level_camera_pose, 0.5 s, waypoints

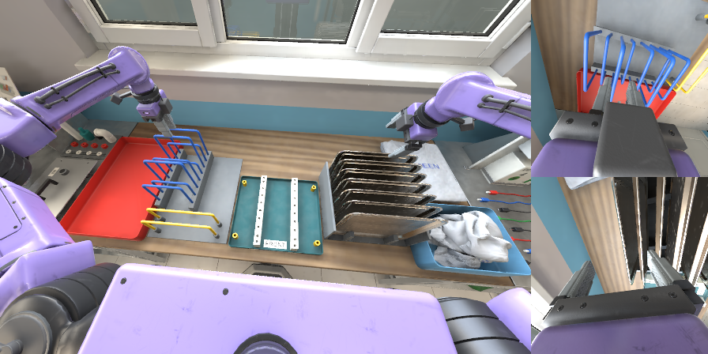R 410 416 400, 3 95 31, -9 31 -95, 94. L -342 443 475, 1 100 0, -3 0 -100, 30. Base. Head 5 58. Camera 1531, 0 85 53, 100 0 0
R603604350503595531491531405094 L415611369501600500497500400030 B500500500 E500500

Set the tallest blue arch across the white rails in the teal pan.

L411611371500600500491500400030
